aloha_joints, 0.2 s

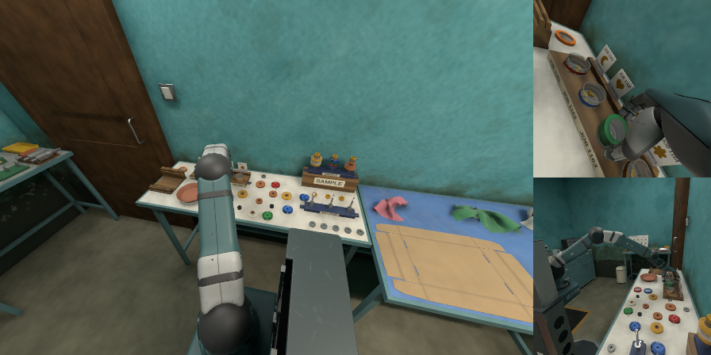R joints 68 51 70 19 -3, 346 -679 856, 0 -7 -100, 41 -91 6, 61, tips 14 8 125, 22 84 126, 4 84 125. Torso joints 534. Base. Head -79 39. Camera -44 89 1497, 14 -76 -63, -98 -19 0
[1.190, 0.883, 1.216, 0.333, -0.047, 0.63, 0.014, 0.008, 0.125, 0.022, 0.084, 0.126, 0.004, 0.084, 0.125, 0.534, 0.000, 0.000, 0.000, -1.385, 0.685]

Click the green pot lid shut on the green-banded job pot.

[1.190, 0.883, 1.216, 0.332, -0.047, 0.64, 0.015, 0.008, 0.125, 0.022, 0.085, 0.126, 0.004, 0.085, 0.125, 0.534, 0.000, 0.000, 0.000, -1.384, 0.686]
